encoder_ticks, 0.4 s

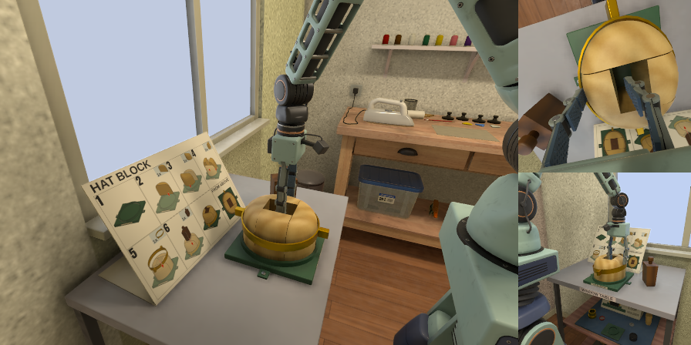R joints 1 32 -23 116 22 36 -42, 433 -154 122, 0 0 -100, -4 100 0, 69. Torso joints 426. Base. Camera 249 442 496, 36 -83 -43, -91 -41 2
2065,2416,1781,3372,2294,2454,1571,69,426,0,0,2048

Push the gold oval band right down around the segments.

2092,2460,1811,3372,2320,2407,1548,69,426,0,0,2048
